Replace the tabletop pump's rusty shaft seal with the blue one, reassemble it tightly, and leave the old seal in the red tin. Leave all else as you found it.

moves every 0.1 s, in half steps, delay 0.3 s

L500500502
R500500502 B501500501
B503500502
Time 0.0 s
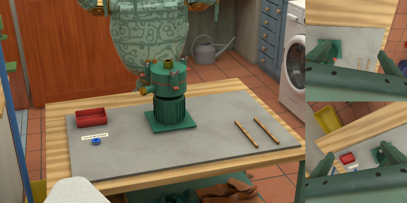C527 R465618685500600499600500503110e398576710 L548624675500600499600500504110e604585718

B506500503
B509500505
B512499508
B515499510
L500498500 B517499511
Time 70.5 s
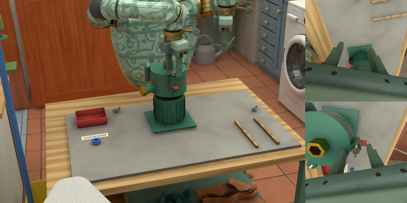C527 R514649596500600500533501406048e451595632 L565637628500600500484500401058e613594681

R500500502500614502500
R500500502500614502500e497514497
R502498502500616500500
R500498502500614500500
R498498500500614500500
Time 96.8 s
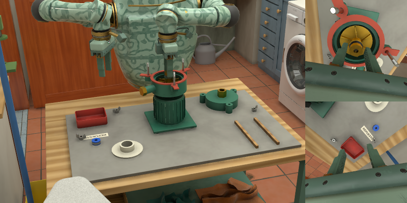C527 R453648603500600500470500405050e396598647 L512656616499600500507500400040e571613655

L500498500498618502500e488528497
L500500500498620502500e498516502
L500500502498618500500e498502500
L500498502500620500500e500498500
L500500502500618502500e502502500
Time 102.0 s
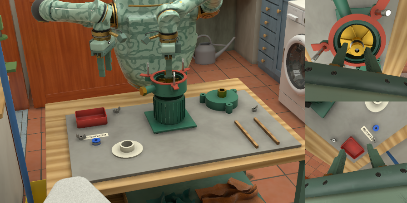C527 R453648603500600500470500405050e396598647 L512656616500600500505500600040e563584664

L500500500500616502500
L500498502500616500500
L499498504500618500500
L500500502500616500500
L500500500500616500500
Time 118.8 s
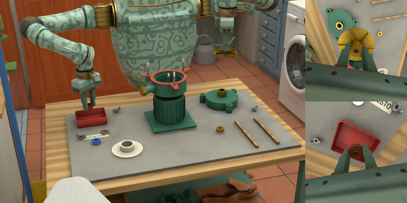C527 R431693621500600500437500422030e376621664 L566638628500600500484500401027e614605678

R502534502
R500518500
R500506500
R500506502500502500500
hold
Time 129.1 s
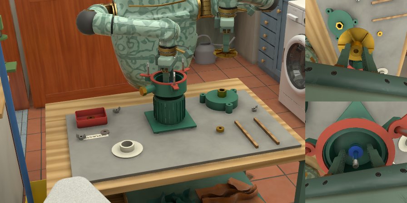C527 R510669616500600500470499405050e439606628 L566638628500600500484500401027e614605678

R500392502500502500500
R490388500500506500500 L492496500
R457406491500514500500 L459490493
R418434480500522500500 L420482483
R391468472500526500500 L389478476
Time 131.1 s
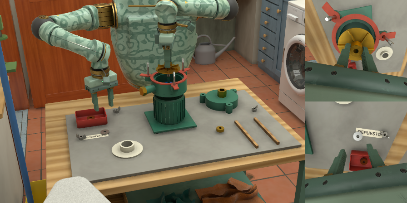C527 R447687599500600500414500449050e393618644 L511647616500600500484500401027e570607656

R502510502
R502502502
hold
hold
R500528500 L502506502
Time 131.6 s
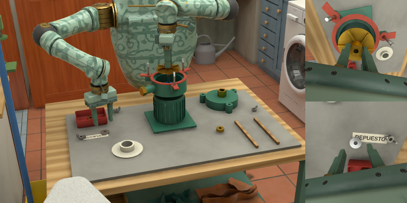C527 R447696599500600500414500450050e394622644 L511647616500600500484500401027e570607656

R500556500 L502516502
R500554500 L500522500
R500532500 L500520502
R502512500
L500502502
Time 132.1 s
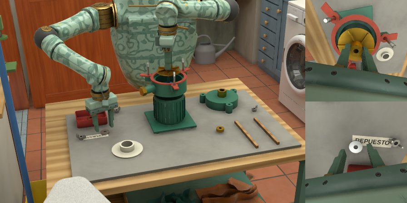C527 R447705599500600500414500450050e395626643 L512651615500600500484500401027e570609656

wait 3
R500498502
hold
L502494502
hold
hold
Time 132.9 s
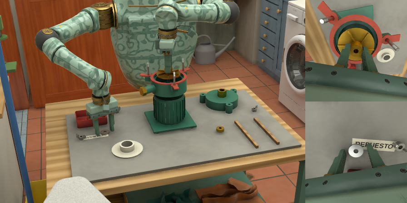C527 R447707599500600500414500450050e395627642 L512652616500600500484500401027e570610655

L500498502
hold
R500500502500500500460 L500508502
R500500502500500500460 L500528502e501530496
R500498500500500500460 L500538502e503536497
R500498500500500500490 L500534502
R500498502500500500490 L502524502
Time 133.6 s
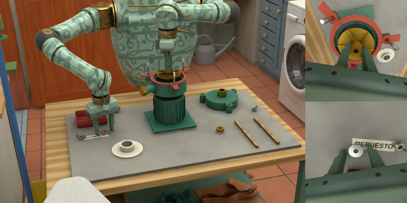C527 R447707599500600500414500450036e395627642 L512654616500600500484500401027e571613655

R500498502500500500490 L500514502
L500506502
hold
hold
hold
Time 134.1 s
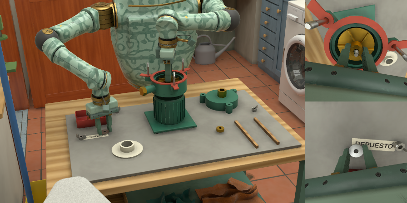C527 R447707599500600500414500450031e395627642 L512661616500600500484500401027e571617655

hold
L500500500500500500520
hold
L500500502
hold
R502478502500498500500 L502478502
R503440503500490500500 L502442500
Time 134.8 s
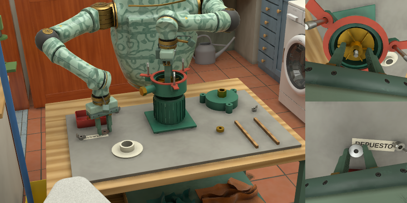C527 R447707599500600500414500450031e395627642 L512662616500600500484500401047e571618655

R509404504500482500500 L511418496500492500500
R517388508500478500500 L532418486500474500500
R527386510500476500500e506438499 L559450472500456500500
R538386512502474500500e515436495 L585494457500444500500
R552390515502474500500e527446488 L595532451500438500500
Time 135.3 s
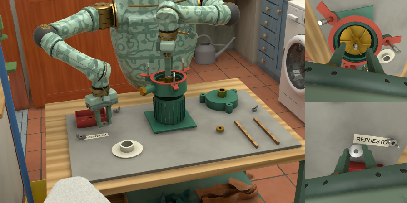C527 R448693599500600499419500442031e394619644 L513649615500600500489500401047e572607656

R562396518502474500500 L593552451500436500500
R569404519500474502500 L587564456500436498500
R577408523500474500500 L583572459500436498500
R587418525500474500500 L576580463498436500500
R594428527500474500500 L569588466498434500500
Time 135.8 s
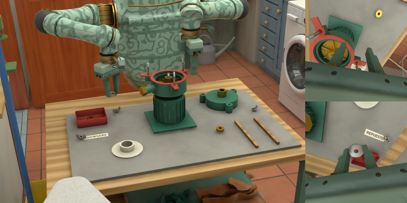C527 R459666602500600500433500426031e399607642 L534652605499600500536500407047e581608658

R600438528500474500500 L558596470500434500500
R604450529500474500500 L546602475500436500500
R608466530500474498500 L532598484498450500500
R612486531500476498500 L516582493498470500500
R594510527500482500500 L505558497498488500500
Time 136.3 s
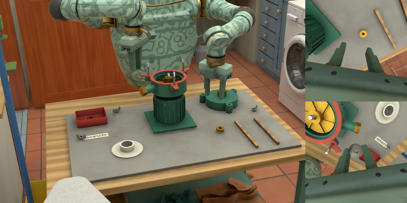C527 R486644609499600500455499411031e422592635 L555677594500600501587501450047e587622659

R564534518500490500500 L498536500
R533542509 L498518502
R511536505
R500520500
hold
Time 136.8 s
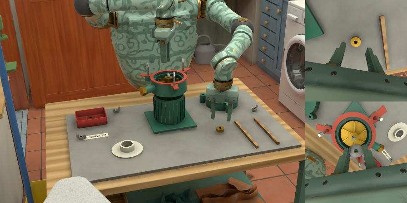C527 R510645616499600500470500405031e440593632 L558695593500600500595500468047e586630659

hold
R500500502
hold
R500508502 L500516500
R500526500 L500544500
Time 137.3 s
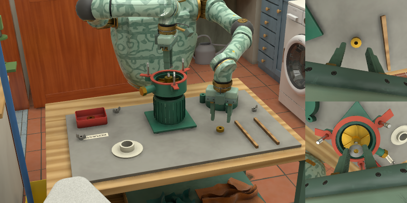C527 R510649616500600500470500405031e440595631 L558695593500600500595500468047e586630659

R500536500 L500556500
R500532500 L498544500
R500518502 L500522502
R500508502 L500506502
hold
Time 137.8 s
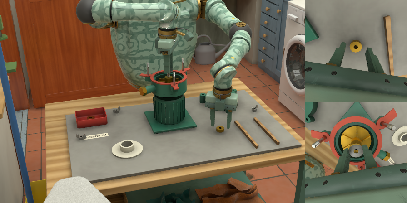C527 R510655616499600500470500405031e440598630 L558704593500600500595500468047e584636659

hold
hold
R500506502 L500498502500500500460
R500514502 L500498502500500500460
R500516500 L500500502500500500467
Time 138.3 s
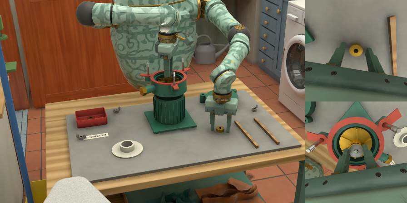C527 R510657616500600500470500405031e440599630 L558706593500600500595500468047e584636659

R500510500
R500504502
hold
hold
R500502502500500500519
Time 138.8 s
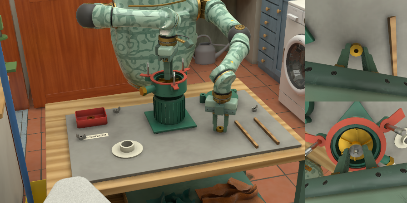C527 R510660616500600500470500405031e440601630 L558706593500600500595500468027e584636659

hold
hold
hold
R500476500 L500476500500494500500
R498436500 L500434502500484500500
R481418482500498500520 L492398507500470500500
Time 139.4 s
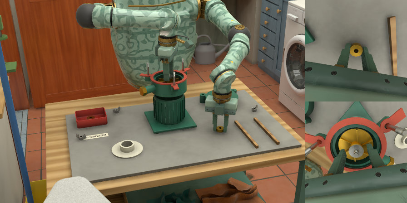C527 R510660616500600500470500405050e440601629 L558706593500600500595500468027e584636659

R456428449500496500500 L481378512500456498500e511422498
R433462424500494500500 L468378517502446498500e502414498
R422494409500494500500 L454382523502444500500e494414499
R420520407500496500500 L440390530502444500500
R423538410498496500500 L428394538502442500500
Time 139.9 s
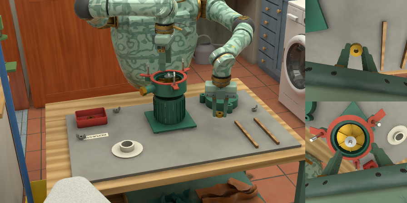C527 R504645608500600500472500404070e435592633 L556683594500600499600500494027e587620659

R427554414498494500500 L419404544502442500500
R432568420498494500500 L412414548502444500500
R438580427498494500500 L405428551502444500500
R445592433498494500500 L396438553502442500500
R453602445498496500500 L403458552500454500500
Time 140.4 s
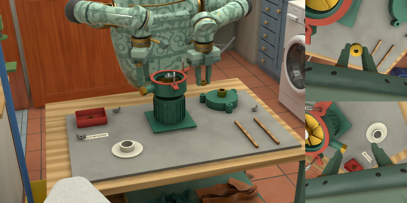C527 R484654584500600501477501403070e429600631 L538656603500600499589500545027e581599660

R463612455498496500500 L416484545500470500500
R476608468498496500500 L444506531502486500500
R489594483498496502500 L475516513
R497572493 L495516505
R502546498498500500500
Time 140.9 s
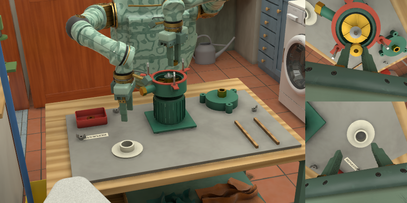C527 R471678570500600501481501402070e430613628 L515645614501600500566500576027e569588662

R502524502
hold
L500500502
hold
hold
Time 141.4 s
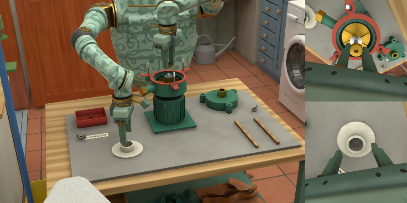C527 R469695567500600500483500402070e432623627 L512648616500600500564500577027e567589661

L500506502
L500516502
L500522502
L500522500
L500520500
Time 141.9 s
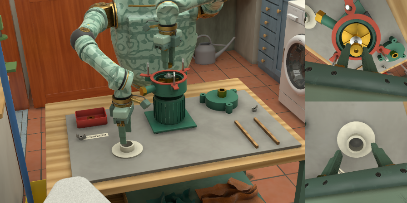C527 R469695567500600500483500402070e432623627 L511649616500600500564500577027e567589661

L500518502
hold
L500502502
hold
hold
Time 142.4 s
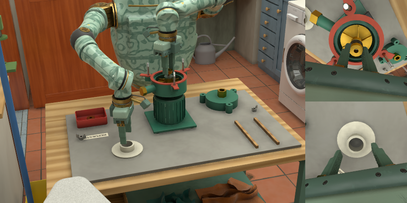C527 R469695567500600500483500402070e432623627 L511655616500600501564499576027e567592660

L500502502
L500504502500508500500
L500504502500548500500
L500504502500594500500
L500502502500618502500
L500502502500622502500
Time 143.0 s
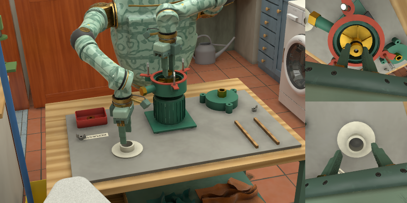C527 R469695567500600500483500402070e432623627 L511656616500600500575500567027e568594659

L500502502500620500500
L500502502500622502500
L500502502502622502500
L500502502502620502500
L500502502500620502500
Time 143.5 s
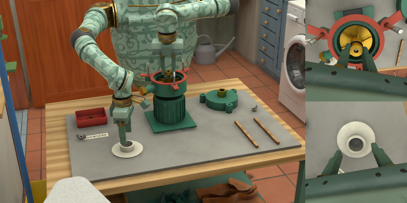C527 R469695567500600500483500402070e432623627 L511656616501600500597499475027e570602657

L500502502500622502500
L500500502502622502500
L500500502502622502500
L500500502500620502500e489548495
L500500502500622502500
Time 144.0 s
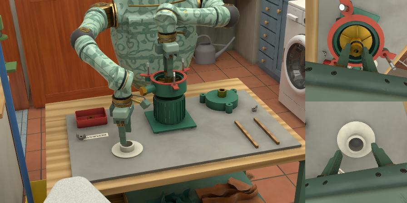C527 R469695567500600500483500402070e432623627 L511656616501600499508499400027e570616655

L500500502500622502500e490528498
L500500502500622502500e498510500
L500500502500618502500e500504500
L500500500500618502500e500502500
L500500500500620502500e500502500
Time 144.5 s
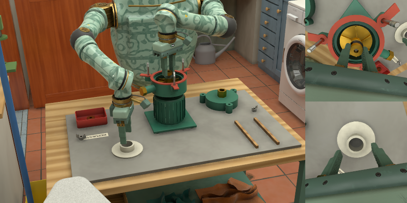C527 R469694567500600500483500402070e432623627 L511656616500600499414500450027e568624654

L500500500502620502500e500502500
L500500502502618502500e500502500
L500500502500618502500e498502498
L498500502500608502500e500502500
L498498502502594502500e500498500
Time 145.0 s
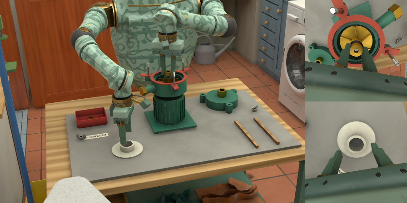C527 R469695567500600500483500402070e432623627 L512656616500600500411500546027e568624654

L498498502502556502500
L498498502502522502500
hold
hold
L498500502500498502513
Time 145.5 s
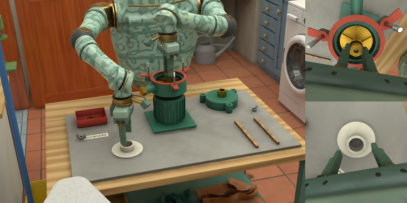C527 R470695567500600500483500402070e432623627 L512656616500600500469500595027e568624654

hold
hold
L502498502502500500500
L502498502502492500500
L500498500500454500500
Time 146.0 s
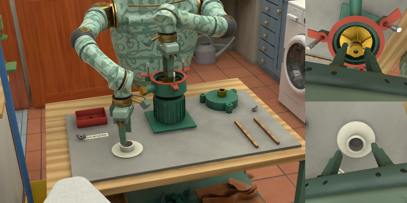C527 R469695567500600500483500402070e432623627 L511656616500600499468501595040e568624654

L500498500500412500500
L500500502500392498500
L500498502500388498500
L500498500500388500500
L502498500500388500500
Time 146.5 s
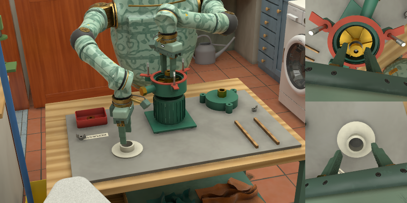C527 R469695567500600500483500402070e432623627 L511656616500600500424500565040e570618654

L502498502500386500500
L500498502500386500500
L500500502500388500500
L500500500500388500500
L500498502500388500500
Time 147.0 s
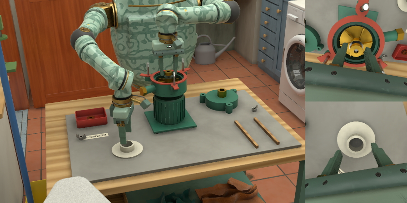C527 R469695567500600500483500402070e432623627 L511656616500600500406500466040e571607656

L502498502500390498500
L502498502500388498500
L500498500500388500500e487458514
L500498500500386500500
L500498500500388500500
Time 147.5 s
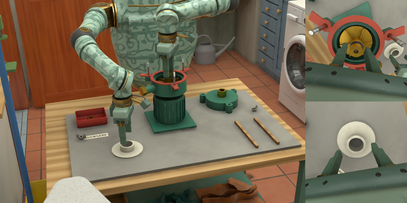C527 R469695567500600500483500402070e432623627 L512656616500600499472500404040e570599658

L500498502500388500500e486474509
L500498502500390500500e495488505
L502498502500388500500e498498500
L502500500500388500500e502504498
L500500500500388500500e504502501
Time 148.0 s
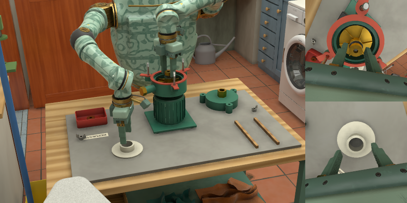C527 R469695567500600500483500402070e432623627 L511656616500600500577499436040e566589661

L500498502500394500500e504504499
L500498502500426500500e505508497
L500500502500458500460
hold
L500498502500496500500
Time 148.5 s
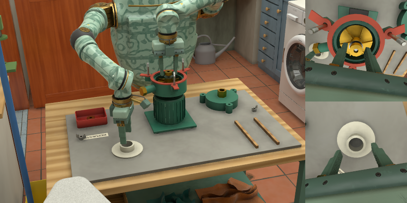C527 R469695567500600500483500402070e432623627 L511656616500600500597500524040e566590661

hold
L502498502500508500500
L500498502500550500500
L500498502500596500500
L500498502500616500500
